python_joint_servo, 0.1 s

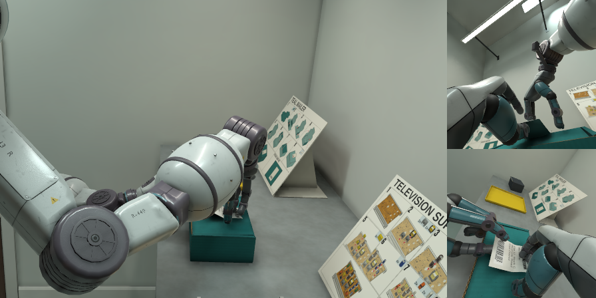R joints 54 29 -44 95 59 -76 -14, 688 -49 917, -9 -5 -99, 54 84 -9, 52, tips 21 22 153, 29 94 154, 6 94 154. L joints 11 15 -38 107 80 42 -64, 618 1 940, 94 -14 -31, -33 -22 -92, 11, tips 21 -37 153, 23 -82 154, 9 -54 93. Torso joints 542. Base. Camera 343 -1080 1439, 27 91 -31, 96 -26 8
right.servo_j([0.942, 0.498, -0.767, 1.654, 1.027, -1.326, -0.239])
right.gripper.move(0.052)
right.move_thumb(0.021, 0.022, 0.153)
right.move_index(0.029, 0.094, 0.154)
right.move_middle(0.006, 0.094, 0.154)
left.servo_j([0.183, 0.260, -0.671, 1.872, 1.399, 0.740, -1.111])
left.gripper.move(0.011)
left.move_thumb(0.021, -0.037, 0.153)
left.move_index(0.023, -0.082, 0.154)
left.move_middle(0.009, -0.054, 0.093)
torso.move(0.542)
base.move(0.000, 0.000, 0.000)

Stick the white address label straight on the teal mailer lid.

right.servo_j([0.947, 0.492, -0.776, 1.633, 1.024, -1.336, -0.239])
right.gripper.move(0.057)
right.move_index(0.030, 0.094, 0.155)
right.move_middle(0.004, 0.105, 0.157)
left.servo_j([0.190, 0.267, -0.674, 1.873, 1.410, 0.743, -1.114])
left.move_thumb(0.020, -0.037, 0.153)
left.move_middle(0.009, -0.054, 0.092)
